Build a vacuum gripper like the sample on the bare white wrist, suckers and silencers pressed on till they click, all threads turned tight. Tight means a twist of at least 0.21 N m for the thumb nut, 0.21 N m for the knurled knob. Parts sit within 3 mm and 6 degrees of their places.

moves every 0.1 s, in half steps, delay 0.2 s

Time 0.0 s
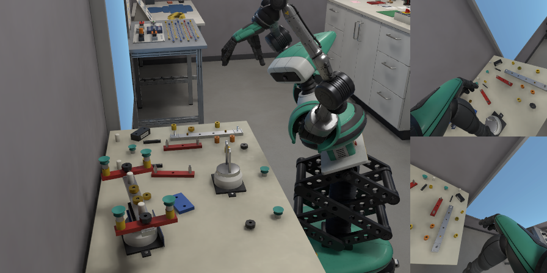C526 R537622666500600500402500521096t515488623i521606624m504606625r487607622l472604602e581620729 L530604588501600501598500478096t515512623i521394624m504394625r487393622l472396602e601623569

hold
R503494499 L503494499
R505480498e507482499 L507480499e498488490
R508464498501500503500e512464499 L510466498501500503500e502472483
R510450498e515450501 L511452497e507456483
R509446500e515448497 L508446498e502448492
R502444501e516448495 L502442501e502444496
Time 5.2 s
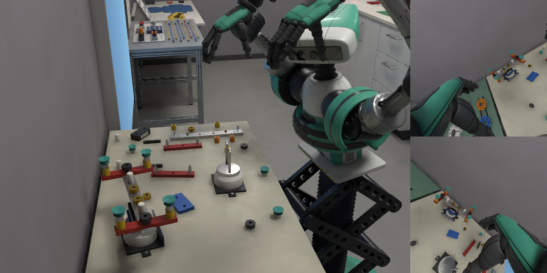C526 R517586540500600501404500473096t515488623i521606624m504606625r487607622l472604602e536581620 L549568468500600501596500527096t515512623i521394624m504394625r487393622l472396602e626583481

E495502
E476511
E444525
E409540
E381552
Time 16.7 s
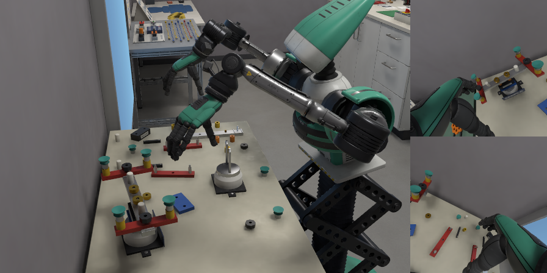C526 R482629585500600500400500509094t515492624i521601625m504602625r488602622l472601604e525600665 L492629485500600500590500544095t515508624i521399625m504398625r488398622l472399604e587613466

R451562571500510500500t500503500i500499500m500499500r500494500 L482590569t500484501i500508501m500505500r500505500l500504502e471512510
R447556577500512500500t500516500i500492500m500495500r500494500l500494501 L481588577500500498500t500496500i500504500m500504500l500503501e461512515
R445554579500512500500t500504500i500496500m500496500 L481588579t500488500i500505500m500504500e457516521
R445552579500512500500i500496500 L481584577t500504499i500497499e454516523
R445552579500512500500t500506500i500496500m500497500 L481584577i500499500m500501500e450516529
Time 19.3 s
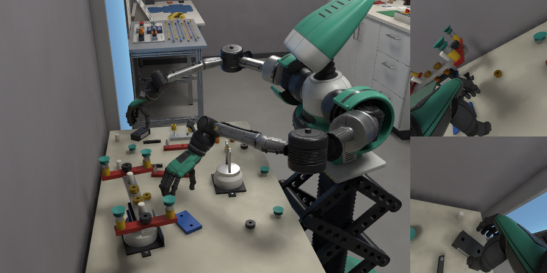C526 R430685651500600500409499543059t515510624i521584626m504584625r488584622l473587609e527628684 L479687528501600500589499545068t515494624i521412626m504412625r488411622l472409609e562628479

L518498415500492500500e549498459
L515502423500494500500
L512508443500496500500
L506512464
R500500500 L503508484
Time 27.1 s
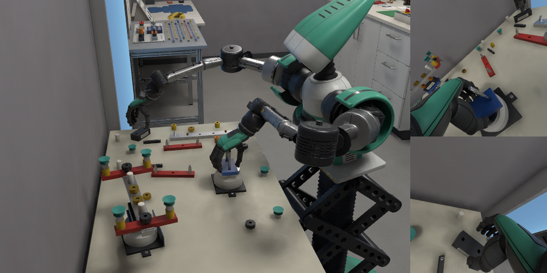C526 R430685651499600500409499543059t515510624i521584626m504584625r488584622l473587609e527628684 L517682558500600500600500504046t515484624i520422625m504423625r488425621l472426609e565622476

R500538500500500500500t500504500i500495500m500495500r500495500l500494500 Lt500501500i500499500m500499500r500499500l500498500
R500528500t500504500i500495500m500495500r500495500l500494500 Lt500501500i500498500m500498500r500498500l500497500
R500514500t500504500i500495500m500495500r500495500l500494500 Lt500501500i500497500m500497500r500497500l500497500
Rt500504500i500494500m500495500r500495500l500494500 Lt500505500i500494500m500494500r500494500l500493500
Rt500504500i500494500m500495500r500495500l500495500 Lt500509500i500491500m500491500r500490500l500487500
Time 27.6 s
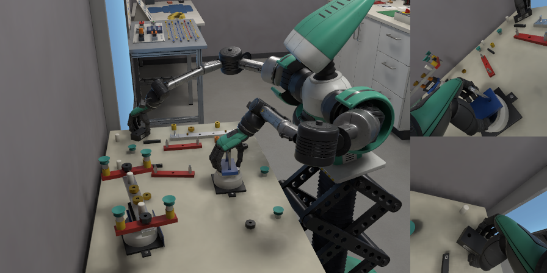C526 R430695651500600499410500543047t515516625i521578626m504577625r488577622l473577609e526630683 L517682558500600500600500504051t516487624i521421625m504422625r488423621l472425609e565622476

Rt500504500i500494500m500495500r500495500l500495500 Lt499507500i500495500m500494500
Rt499500500i500499500m500495500r500495500l500495500 Lt499503500
Rt500507499i500496499m500499499r500495500l500498500
Rt501518496i500491498m500497499l500499500 Lt500499500
Rt502529492i500486496m500495498r500497499
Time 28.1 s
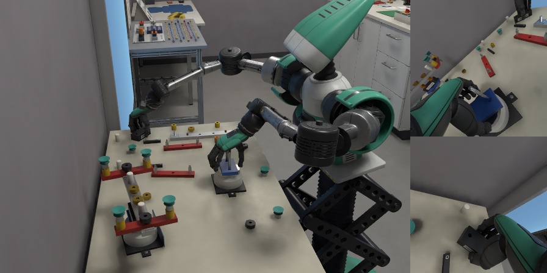C526 R430695651500600499410500543038t515518625i521571626m504570626r488569622l472568609e526631683 L517682558500600500600500504067t515495624i521413625m504413625r488413621l472411609e565622476

Rt502530491i500485496m500493498r500496499
Rt502530491i499483495m500492497l500498500
hold
hold
Rt501529491r501495499
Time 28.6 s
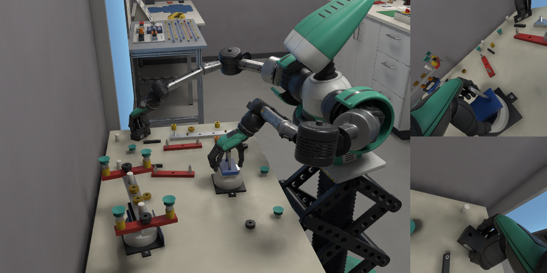C526 R430695651500600499410500543034t516521624i521571626m504570625r487568622l472567609e526631683 L517682558500600500600500504066t515494624i521413625m504413625r488413621l472411609e565622476

hold
hold
R502478498 L502480498
R507456492 L503460490
R522438475500496500500 L506446466500504500500
R539436456500492498500t499529491l501499500 L510446439500510500500
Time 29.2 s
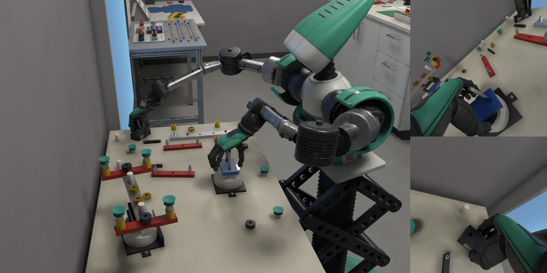C526 R430694651500600499410500543034t517521624i520571625m504570625r488568622l472566609e526630683 L517681558500600500600500504066t515494624i521413625m504413625r488413621l472411609e566621476

R552438437500488500500 L512450415500516500500
R561446424500486500500e513478511 L512458403500518500500
R567456420500484500500 L513466397500518498500
R567460418500484498500 L513468395500518498500
R567464418500484498500 L513470395500518500500
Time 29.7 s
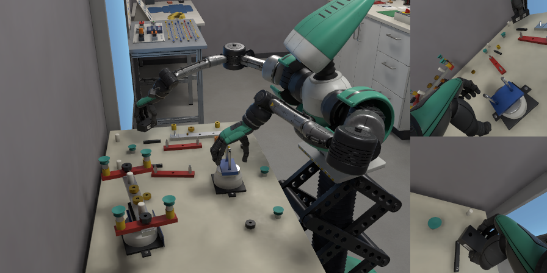C526 R441679639499600500407500536034t516521624i520571625m504570625r488568622l473566609e530626687 L519668541500600500600500494066t515494624i521413625m504413625r488413621l472411609e586621464

R570464416500484498500 L513472395500518500500
R570466416500484498500e493482490 L513476395500518500500
R570466416500484498500e489476483 L513476395500518500500e552512497
R570468416500484500500e487476479 L511478394498518500500e564518500
R570472416500486500500e484476475 L513482397500518500500
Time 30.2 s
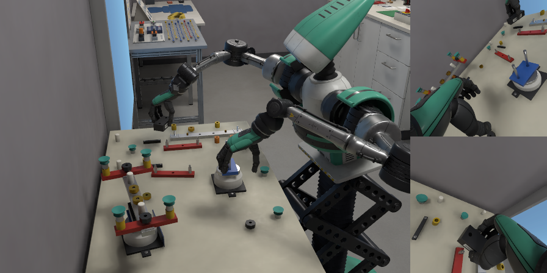C526 R460670619500600500403500523034t516521624i520571625m504570625r488568622l473566609e530623687 L524660514500600501598500478066t515494624i521413625m504413625r488413621l472411609e615629458

R570470414498484498500 L512486407500516500500
R570470414498484498500 L509496422500514500500
R570472416500484498500 L505510450498510500500
R568472416500484500500t498529491i500483496m501493498r500495498l500499500 L502520474
R568472416500484500500e477464446 L501516490
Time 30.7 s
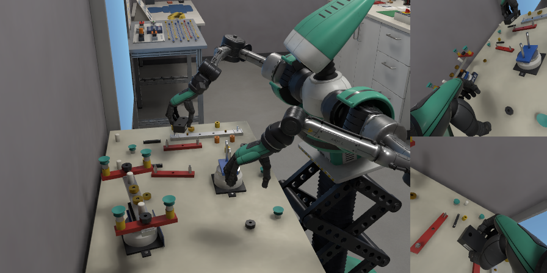C526 R479662598500600500400500509034t516521624i520571625m504570625r488568622l473566609e526616679 L528657489500600501593500464066t515494624i521413625m504413625r488413621l472411609e628633459

R570472416500484498500 L502506498500500498500
R572472416500484498500 L502500500
R570476416500484500500
R567480418498484500500e485472427
R567484420498484498500e491470427
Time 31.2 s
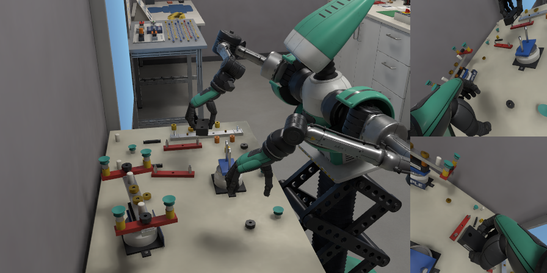C526 R498655577500600500400500495034t515521624i521570626m504570625r487568622l472566609e520608664 L528659486501600501593500462066t515494624i521413625m504413625r488413621l472411609e629633460

R559494432500486498500
R546506445500490500500
R528518466
R513524485498498500500
R504518498
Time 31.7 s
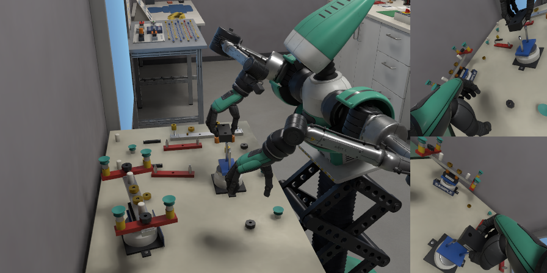C526 R515653559500600501402500483034t515521624i521570626m504570625r487568622l472566609e518602646 L528659486501600501593499462066t515494624i521413625m504413625r488413621l472411609e629633460

R500508502
hold
hold
R500498500500498500500 Lt500497500i500502500m500503500r500503500l501501500
R500498500500494500500 Lt500492500i500508500m500508500r500509500l501507500
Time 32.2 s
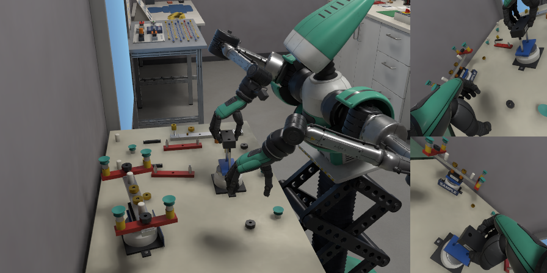C526 R517657557500600500402500482034t515521624i521570626m504570625r487568622l472566609e517603644 L528659486501600501593499462066t515494624i521413625m504413625r488413621l472411609e629633460

R502500500498492500500 Lt500488500i500512500m500512500r500512500l500510500
R502504500498494498500 Lt500494500i500507500m500503500r500505500l499505499
R500508500 Lt500493499m500502499r500504500l499505499
R500508500 Lt500501500i500502500m500503500l500500499
R500508500 Lt500497500i500503500m500505500r500503500l500503500
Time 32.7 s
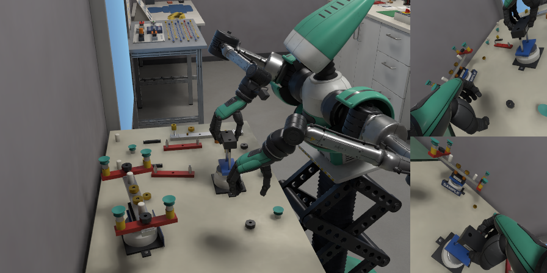C526 R517657557501600499403501477034t515521624i521570626m504570625r487568622l472566609e517604646 L528659486501600501593499462047t515484624i521423625m504422626r488423621l472420609e629633460

R500508500 Lt500492499i500506499m500502500
R502508502 Lt500498500i500502500m500501500
Lt500496500i500503500m500502500
Lt500502500i500499500m500501500
R500498500 Lt500501500
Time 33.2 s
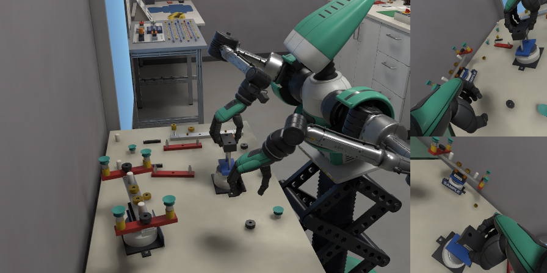C526 R517660557501600499403501477034t515521624i521570626m504570625r487568622l472566609e516605646 L528659486501600501593499462037t515479624i521427625m504425625r488425621l472424609e629633460

hold
R500500500
R500512500
R500528500
R500548500e494512494
R500560500
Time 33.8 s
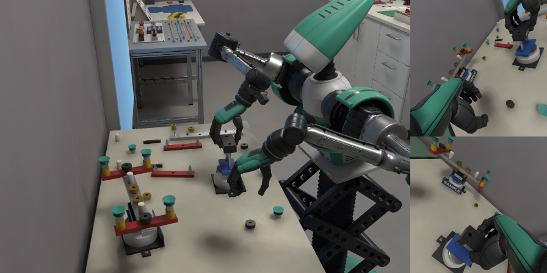C526 R517662557501600499403501477034t515521624i521570626m504570625r487568622l472566609e516606645 L528659486501600501593499462038t515480624i521427625m504426625r488425621l472424609e629633460

R502558500
R502550500
R502536500
R500522500t497529491r501496499l500498500
R500508500
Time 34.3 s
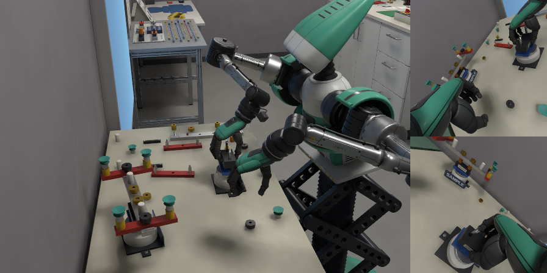C526 R517676557501600499403501477034t515521624i521570626m504570625r487568622l472566609e514611643 L528659486501600501593499462038t515480624i521427625m504426625r488425621l472424609e629634460

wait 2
Rt499515497i500492498m500496499r500498499l500499500
Rt501500500i500499500m500499500r500499500l500499500
Rt500499500i500501500m500501500r500501500l500501500
Rt500499500i500502500m500502500r500502500l500502500 L500496502
Rt499499500i500502500m500503500r500503500l500503500 L501482508500502500500
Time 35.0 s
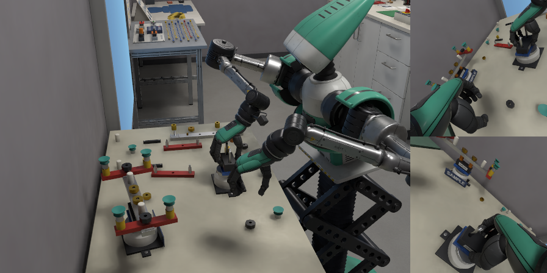C526 R517678557501600499403501477037t515519625i521571626m504570625r488569622l472567610e514612643 L528659486501600501593499462038t515480624i521427625m504426625r488425621l472424609e629634460

R500496500t499498500i500503500m500503500r500503500l500504500 L501468518500504502500
R500478502t499493500i500508500m500508500r500510500l500512500 L501468546500508502500
R500456502t500494500m500508500r500510500l500514500e509476509 L501476576500512500500
R498430504500498500500t500497500l500510499 L502484598500516500500
R493412508502496502500 L503492610500520500500e452480497
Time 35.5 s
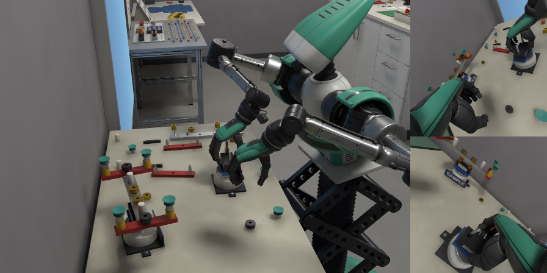C526 R517675557501600499403501477049t515514625i521578626m504577625r488577622l472576610e514612643 L528654492500600501591500459038t515480624i521427625m504426625r488425621l472424609e627633459

R484406523502490500500l500501500 L505498615500520500500
R475414540500482500500 L505500615500520500500
R464440562500472500500 L503504614500520500500
R455466579500464500500 L501504614500520500500
R454490589500462500500 L501504614502520500500
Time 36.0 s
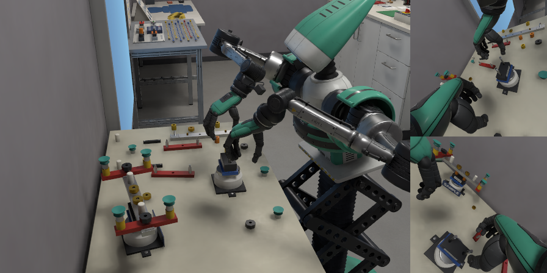C526 R513653563500600500405500468053t515512625i521581626m504581625r488581622l472584609e518605653 L528653521501600500582500443038t515480624i521427625m504426625r488425621l472424609e614628458

R458504593500462500500 L503504612502520500500
R466512596500462500500 L505504613502520500500
R472518596500460500500 L505506613500520500500
R478524599500460500500e543536553 L503508612500520500500e425434549
R481526601500462500500e583544574 L503508612502518502500e430432560
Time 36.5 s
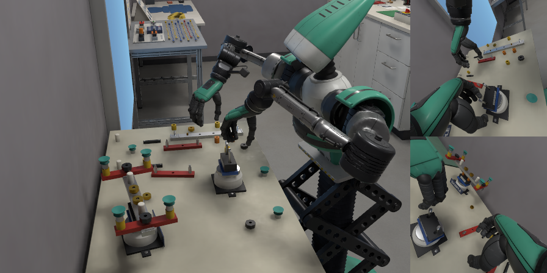C526 R501653586500600500422500438053t515513625i521581626m504581625r488581622l472583609e528618683 L527654551501600500571499429038t515480624i521427625m504426625r488425621l472424609e591623462

R487526605498462502500 L503506610502518502500e428452563
R493530608500460502500 L505512613502520500500
R495530606502460500500 L503508610502520500500
R499532606502462500500 L503510610502520500500
R505534607500462500500 L503512610502518502500e436490590
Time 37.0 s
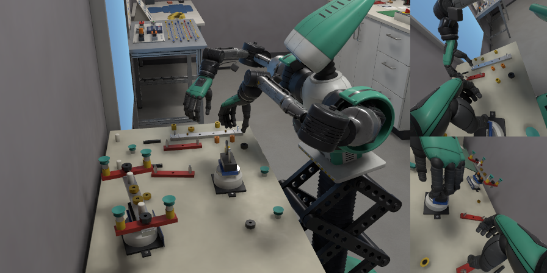C526 R496660612500600500448499415053t515513625i521581626m504581625r488581622l472583609e549630702 L527657580501600500557499418038t515480624i521427625m504426625r488425621l472424609e569612477

R511536605500464500500 L503516612502518502500e444490597
R514538591500468500500 L503518610500520502500e449498599
R513538575502474500500 L501520610502520500500e456508597
R507536549502484500500 L501524608502518500500
R503532522502492500500 L501532604502518502500
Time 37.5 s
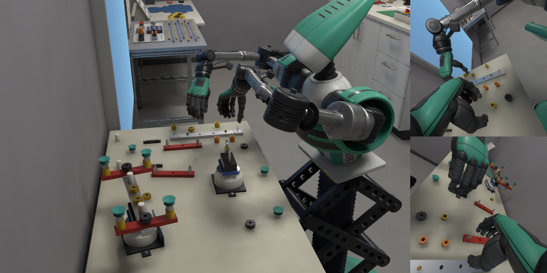C526 R496669638500600499476499403053t515513625i521581626m504581625r488581622l472583609e566635709 L526661609501600499542499409038t515480624i521427625m504426625r488425621l472424609e551610501

R502522506 L500548596502516502500
L499564584502514502500
L498576556502510502500e485556553
L498576528e486572525
L495564508502502500500e490574505
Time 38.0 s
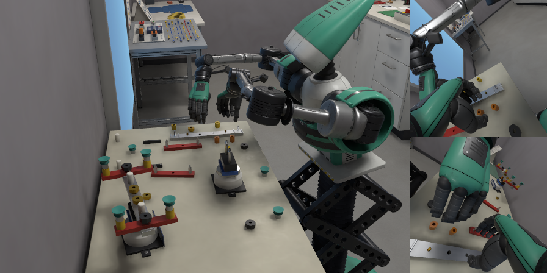C526 R497675643500600500482500402053t515513625i521581626m504581625r488581622l472583609e570636710 L526673634501600499528499404038t515480624i521427625m504426625r488425621l472424609e542617525

L496544500e494560500
L498522500e498532498
L500508500e500512498
hold
hold
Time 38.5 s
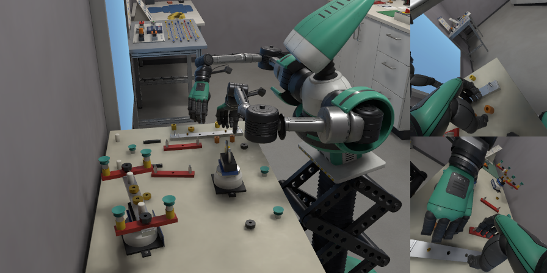C526 R497675643499600500482500402053t515513625i521581626m504581625r488581622l472583609e570636710 L525686637501600500526500403038t515480624i521427625m504426625r488425621l472424609e539632529

hold
hold
L498498498
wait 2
L500500500
hold
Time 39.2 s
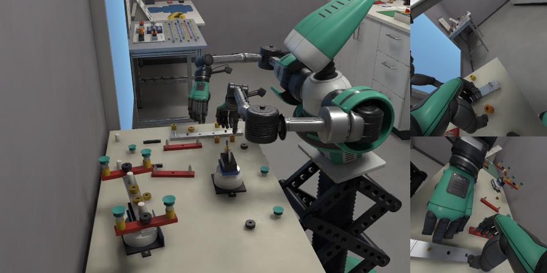C526 R497675643499600500482500402053t515513625i521581626m504581625r488581622l472583609e570636710 L525686636501600500526500403038t515480624i521427625m504426625r488425621l472424609e539632528

hold
L500518500t500496500i500504500m500505500r500505500l500505500e500522500
Re500508500 L500538500e500546500
L500546500m500505500r500505500l500505500e502558500
L500542500t500497500i500504500m500505500r500505500l500505500e504554500
L500526500t500497500m500505500r500505500l500505500e502534500
L502514498t500497500i500504500m500505500r500505500l501505500e500514500
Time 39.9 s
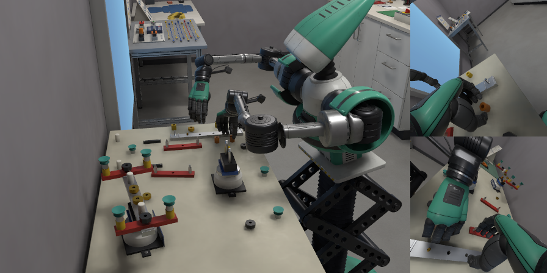C526 R497675643499600500482500402053t515513625i521581626m504581625r488581622l472583609e569637710 L525693637501600500526500403030t515476624i521431625m504432625r488431621l472429609e539640529

R502498500 Lt500497500i500504500m500505500r500505500l501505500e500504500
L500500500t500497500i500504500m500505500r500505500l500505500
Lt500496500i500504500m500505500r500505500l500505500
Lt500496500i500504500m500505500r500505500l500505500
Lt500496500i500504500m500505500r500505500l500505500
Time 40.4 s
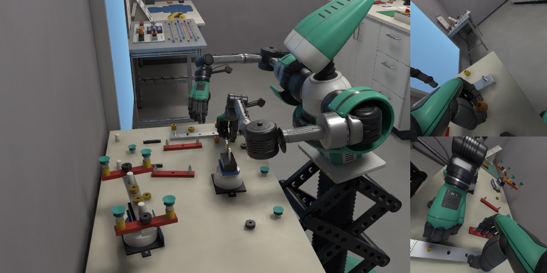C526 R497675643499600500482500402053t515513625i521581626m504581625r488581622l472583609e570637710 L525696636501600500526500403018t515472624i521437625m504440625r488439622l472437609e540644528

Lt500501500i500499500m500505500r500505500l500505500
Lt500499500i500501500m500501500r500504500l500504500
Lt500492498i500504499m500501499
L502500500t501486496i500507498m500502498
Lt502483495i500509497m500504498
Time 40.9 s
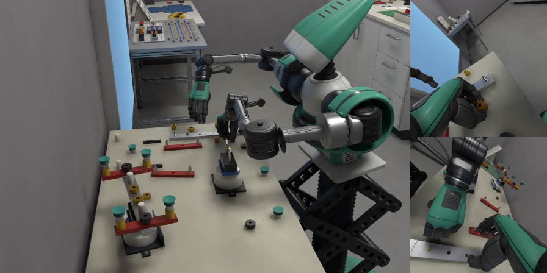C526 R497675643499600500482500402053t515513625i521581626m504581625r488581622l472583609e570637710 L525696637501600500526500403013t515470624i521439625m504445626r488446622l472445609e540644529

L502500500i500510496
Li499512496r500501500
Lt502486496i499514496l500501500
Lr500501500
Rt500505500i500495500m500495500r500495500l500496500 L500490498
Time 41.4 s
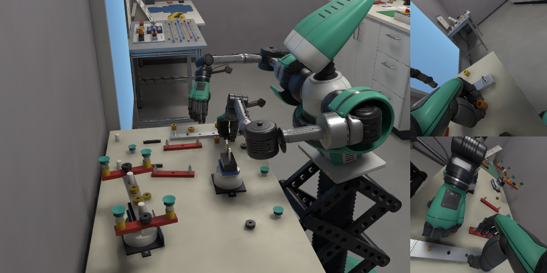C526 R497675643499600500482500402053t515513625i521581626m504581625r488581622l472583609e570637710 L525696637501600500526500403008t515466624i521438626m504448624r488447622l472445609e540644529

L500470498
Rt500505500i500495500m500495500r500495500l500496500 L499446488
Rt500501500m500499500r500497500l500496500 L498428470
Rt501508499i500495499m500498500 L494424445500502500500e499454450
Rt500501500i500499500l500499500 L489428423498504500500e505454430
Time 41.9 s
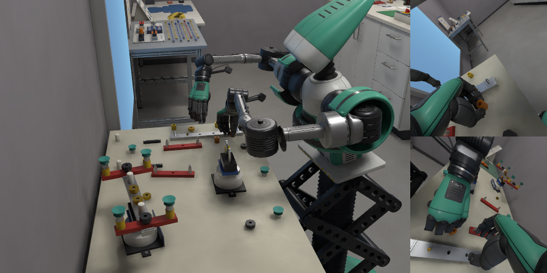C526 R497675643499600500482500402043t515517625i521575626m504576625r488576622l472579609e570637710 L525688635501600500526500403008t514466624i522438626m504448624r488448622l472446609e540642527

R504500496500496500500t500504499i500497499l500499500 L488436409498506500500e511470419
R513502491500492500500t500499500i500501500 L488444401500506500500e518486413
R523510481500484500500t500499500 L487450399500506500500t504486495i499514495m500501500e524492413
R534522472500476500500 L487452397498506498500e527494418
R540530467500472498500 L487454397498508498500e533496420
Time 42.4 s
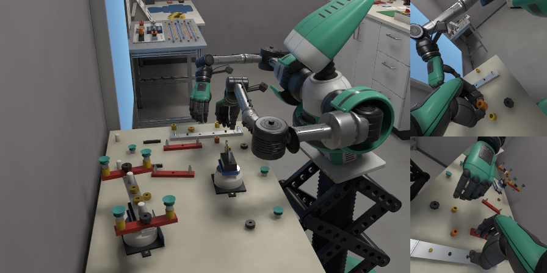C526 R498675642499600500486499401037t515521624i521573625m504574625r488575622l472576609e570637710 L523672613500600500523500403008t514466624i522438626m504448624r488448622l472446609e543634509

R540534469500472498500 L487456395e537498422
R532528474500478500500 L487458395500506498500e541498428
R523526481500484500500 L487460395498508498500
R513516489 L485460395498508498500
R506508496498496500500 L485464393498506498500
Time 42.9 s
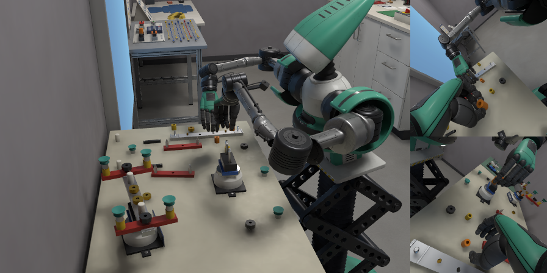C526 R508683635500600500508500400039t515520624i521573625m504574625r488575622l472576609e569637710 L521660587500600501517500401007t515465624i522438626m504448624r488448622l472446609e553633489

R502502500 L487470393500506500500
L487474395500506500500i498515494e547500453
L488486409498506498500e541500463
L491504429498504498500e532506472
L493524453e523514481
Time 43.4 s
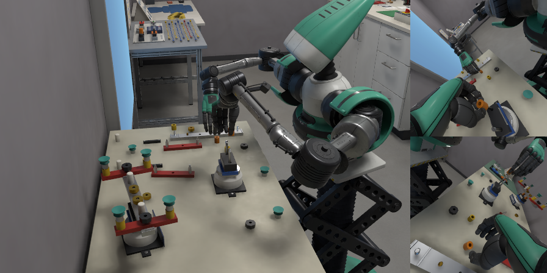C526 R509684634500600499511499401039t515520624i521573625m504574625r488575622l472576609e569637710 L519652559500600501511501401007t515466624i521438626m504448624r488448622l472446609e566634475

L496534476t503488497i500514496m500498501e515516489
L499526492t503491497i500512496e508510495
L500514498
L500502500t502490497
Lt502494499i499508498m500501500
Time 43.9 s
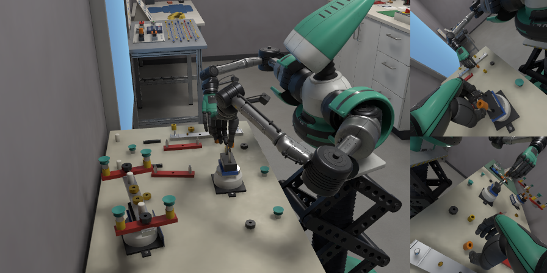C526 R509684634500600499511499401039t515520624i521573625m504574625r488575622l472576609e569637710 L518657551501600500510500401009t516467624i521439626m504447625r488448622l472446609e572637470

Lm500501499
L498500500502502500500
L494500500506502498500
L494500500506500498500
L496504500
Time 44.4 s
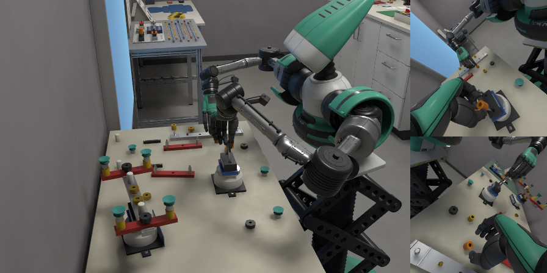C526 R509684634500600499511499401039t515520624i521573625m504574625r488575622l472576609e569637710 L518658551501600501509501400010t516468625i521439626m504447624r488448622l472446609e572637470

L500508500
L500510500
L500508500
L500508500
L502506500
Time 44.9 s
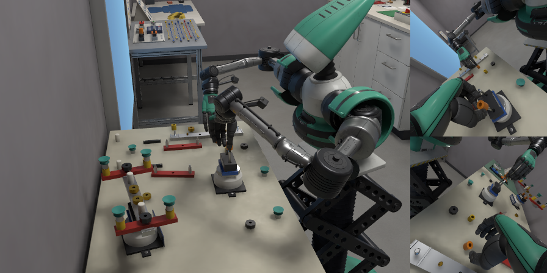C526 R509684634500600499511499401039t515520624i521573625m504574625r488575622l472576609e569637710 L517659551501600503510503401010t516468625i521439626m504447624r488448622l472446609e572639470

Lt500492498i500507497
L500500500
hold
hold
L500514500t502490497i499508498m500501500
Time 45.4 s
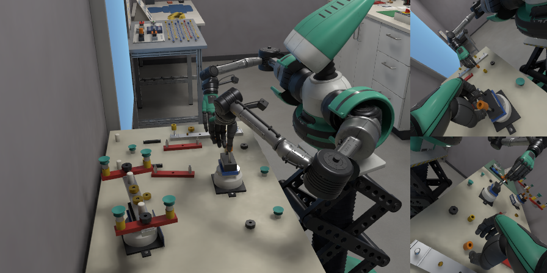C526 R509684634500600499511499401039t515520624i521573625m504574625r488575622l472576609e569637710 L517660551501600503510503401010t515468625i521440625m504447624r488448622l472446609e572639470

L500532500t502488496i499509497
L500544500
L500546500t502489497i499511496m500502499r500501500l500501500
L500538500
L500524500
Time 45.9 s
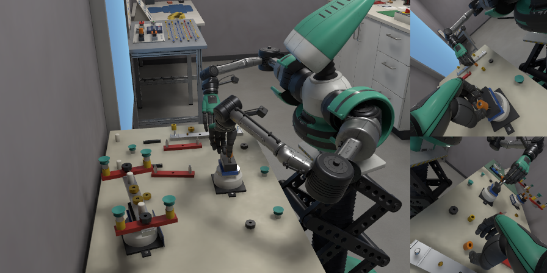C526 R509684634500600499511499401039t515520624i521573625m504574625r488575622l472576609e569637710 L517667551502600503510503401008t516467624i521439626m504448624r488448622l472446609e573642470

L500510500
hold
Lt501487496
Lt501488497i500511497
R500502500t500502500i500498500m500497500r500497500l500498500 Lt501491498i500508498
R500518500502500500500t500504500i500495500m500495500r500495500l500496500 Lt500497499i500503499
